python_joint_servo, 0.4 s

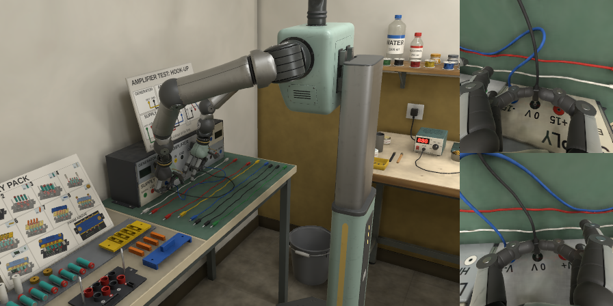R joints 76 9 -120 65 -46 -11 59, 611 -63 39, 23 3 -97, -1 100 3, 5, tips 0 -13 129, 23 77 145, 0 10 130, -23 77 145. L joints 76 27 -121 70 -32 0 42, 622 157 38, 21 -24 -95, 11 97 -22, 5, tips 0 12 128, 23 -77 145, 0 -11 130, -23 -77 145. Torso joints 930. Base. Camera -407 1434 815, 46 -81 -36, -88 -48 -3
right.servo_j([1.325, 0.158, -2.097, 1.136, -0.811, -0.191, 1.025])
right.gripper.move(0.005)
right.move_thumb(0.000, -0.013, 0.129)
right.move_index(0.023, 0.077, 0.145)
right.move_middle(0.000, 0.010, 0.130)
right.move_ring(-0.023, 0.077, 0.145)
left.servo_j([1.331, 0.468, -2.117, 1.227, -0.557, 0.005, 0.739])
left.gripper.move(0.005)
left.move_thumb(0.000, 0.012, 0.128)
left.move_index(0.023, -0.077, 0.145)
left.move_middle(0.000, -0.011, 0.130)
left.move_ring(-0.023, -0.077, 0.145)
torso.move(0.930)
base.move(0.000, 0.000, 0.000)

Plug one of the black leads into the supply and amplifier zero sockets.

right.servo_j([1.321, 0.141, -2.096, 1.084, -0.809, -0.166, 1.006])
right.gripper.move(0.000)
right.move_thumb(0.000, -0.004, 0.123)
right.move_index(0.023, 0.076, 0.145)
right.move_middle(0.000, -0.004, 0.121)
left.servo_j([1.326, 0.442, -2.112, 1.170, -0.563, 0.037, 0.728])
left.gripper.move(0.000)
left.move_thumb(0.000, 0.003, 0.122)
left.move_middle(0.000, 0.003, 0.122)
